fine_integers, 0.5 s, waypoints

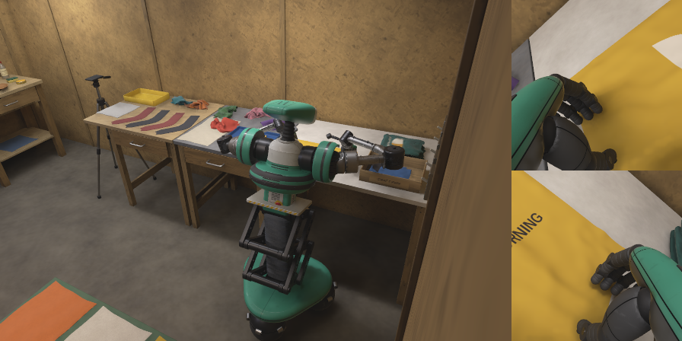R 516 -178 27, 2 7 -100, 100 -2 1, 47, tips 15 16 124, 21 78 125, 4 78 125, -13 78 122, -28 80 109. L 540 165 27, 1 -7 -100, -99 12 -2, 47, tips 15 -16 124, 21 -78 125, 4 -78 125, -13 -78 122, -28 -80 109. Base. Camera -1395 -652 1164, 74 42 -53, 46 -89 -5
51570,-17838,2721,-22152,-21725,-914,4700,1495,1585,12384,2072,7774,12501,424,7796,12500,-1262,7834,12154,-2784,8024,10929,53964,16544,2716,20563,-23249,955,4696,1498,-1600,12420,2063,-7812,12503,382,-7779,12539,-1277,-7840,12197,-2751,-8019,10909,0,0,0

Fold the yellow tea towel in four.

51594,-17853,1522,-22160,-21724,-930,4703,1503,1579,12385,2068,7777,12498,428,7799,12496,-1258,7840,12152,-2777,8040,10927,53899,16461,1459,20557,-23256,970,4700,1508,-1575,12421,2060,-7814,12500,386,-7781,12535,-1274,-7845,12195,-2744,-8035,10907,8,22,2
